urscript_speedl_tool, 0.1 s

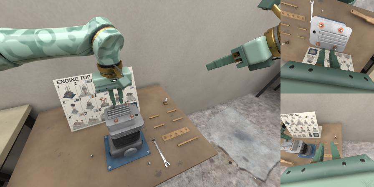R 236 152 311, -40 70 60, 82 -2 57, 22. L -86 279 276, 0 100 0, -94 0 -35, 15. Base. Head 0 41. Camera 566, 0 66 75, 100 0 0

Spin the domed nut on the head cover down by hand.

speedl(in_tool([0.000, 0.000, 0.000, 0.00, 0.00, 0.00]), a=5) # right
rq_move(204) # right
speedl(in_tool([0.056, -0.003, -0.003, 0.00, 0.00, 0.00]), a=5) # left
rq_move(220) # left
set_base([0.000, 0.000, 0.00])
set_head([0.00, 0.00])
